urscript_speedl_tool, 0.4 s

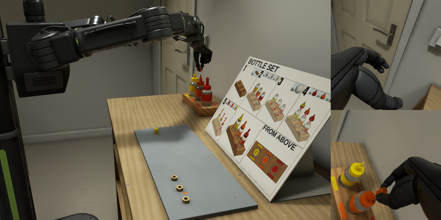R 150 225 1200, -1 100 -1, 65 1 76, 1, tips 12 30 104, 14 50 105, 6 37 56, -8 35 50, -18 34 45. L -171 154 1502, 75 61 -26, -33 0 -95, 57, tips 12 -5 104, 20 -74 105, 5 -74 105, -8 -34 55, -18 -33 50. Base. Camera 406, 0 33 94, 100 0 0

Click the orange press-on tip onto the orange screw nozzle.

speedl(in_tool([-0.001, 0.000, 0.000, 0.00, 0.00, 0.00]), a=5) # right
rq_move(255) # right
set_thumb([0.004, -0.001, 0.002]) # right
set_index([0.000, 0.000, 0.000]) # right
set_middle([0.000, 0.000, -0.002]) # right
set_ring([0.000, 0.000, 0.000]) # right
set_little([0.000, 0.000, 0.000]) # right
speedl(in_tool([0.001, 0.001, 0.000, 0.00, 0.00, 0.00]), a=5) # left
rq_move(75) # left
set_thumb([0.000, 0.000, 0.000]) # left
set_index([0.000, 0.000, 0.000]) # left
set_middle([0.000, 0.000, 0.000]) # left
set_ring([0.000, 0.000, 0.000]) # left
set_little([0.000, 0.000, 0.000]) # left
set_base([0.000, 0.000, 0.000])
